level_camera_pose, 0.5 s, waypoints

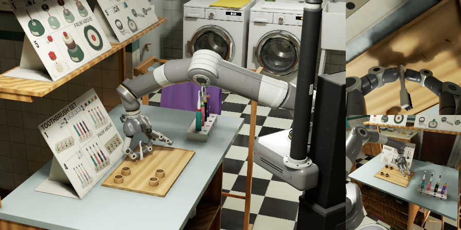R -121 989 1973, 15 99 3, 79 -14 59, 9, tips 0 -20 158, 30 124 158, 0 12 160, -30 124 157. Camera 1867, 0 38 92, 100 0 0
R470747743515599503579486559009t500500500i500500500m500500500r500500500

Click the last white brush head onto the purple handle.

R470742743516599503579486560000t500505497i500485512m500496497r500485512
